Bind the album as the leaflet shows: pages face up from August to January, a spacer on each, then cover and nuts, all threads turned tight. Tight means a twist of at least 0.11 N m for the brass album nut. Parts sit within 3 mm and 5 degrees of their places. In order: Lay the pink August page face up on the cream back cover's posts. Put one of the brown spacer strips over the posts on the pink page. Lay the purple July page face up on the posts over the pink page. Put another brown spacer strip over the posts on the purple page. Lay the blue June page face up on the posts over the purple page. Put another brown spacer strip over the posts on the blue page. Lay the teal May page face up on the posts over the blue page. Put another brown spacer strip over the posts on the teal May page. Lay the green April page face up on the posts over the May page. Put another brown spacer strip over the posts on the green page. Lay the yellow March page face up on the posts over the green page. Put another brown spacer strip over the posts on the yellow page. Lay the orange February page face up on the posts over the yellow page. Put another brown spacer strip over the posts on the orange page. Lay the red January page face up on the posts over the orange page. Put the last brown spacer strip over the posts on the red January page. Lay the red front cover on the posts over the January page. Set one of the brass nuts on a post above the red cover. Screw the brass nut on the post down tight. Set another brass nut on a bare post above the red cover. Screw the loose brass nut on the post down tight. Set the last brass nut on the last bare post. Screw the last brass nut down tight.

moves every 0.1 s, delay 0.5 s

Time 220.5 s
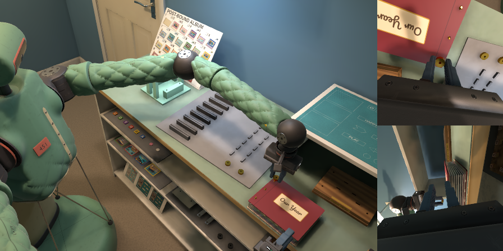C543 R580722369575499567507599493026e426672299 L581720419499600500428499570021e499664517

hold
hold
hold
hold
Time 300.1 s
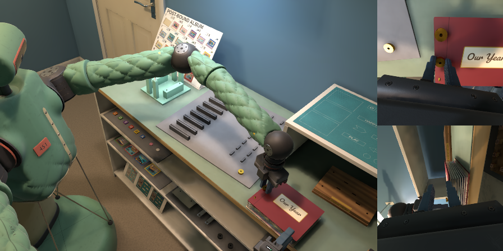C543 R580722369575499567507599493026e426672299 L570725413500600500539500408020e497654517

L499498501499554500500
L499499501499555500500
L499499501500556500500e503513489
L499499501500555501500
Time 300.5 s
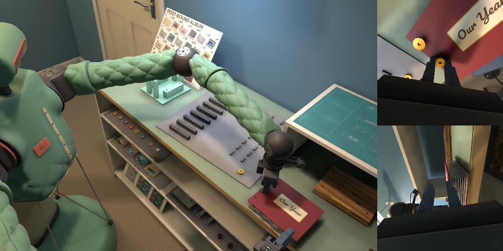C543 R580722369574499567507599493026e426672299 L570725413500600501460500408019e498659518

L499499501500555501500
L499499501500555500500
L499499501499556500500
L499499501499555501500
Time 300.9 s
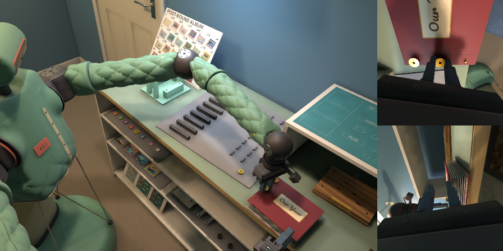C543 R580722369575499567507599493026e426672299 L570725413500600500407500464019e499662519

L499499501500555501500e501510490
L499499501500555500500
L499499501500556500500
L499499501500555500500
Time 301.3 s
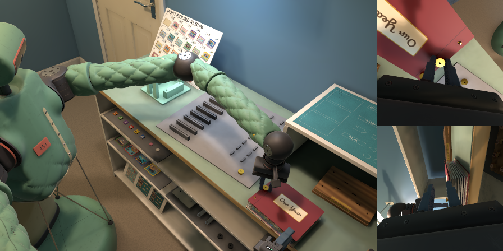C543 R580722369574499567507599493026e426672299 L570725413500600501410500543019e499665519

L499499501500556500500
L499499501500555500500
L499499501500551500511
L499499501500533500500
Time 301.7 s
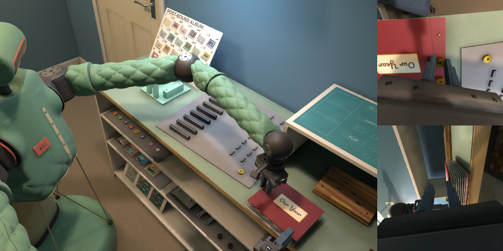C543 R580722369574499567507599493026e426671299 L570725413500600500467500594019e500666520

hold
hold
L499498501500496500500
L499498501500479500500
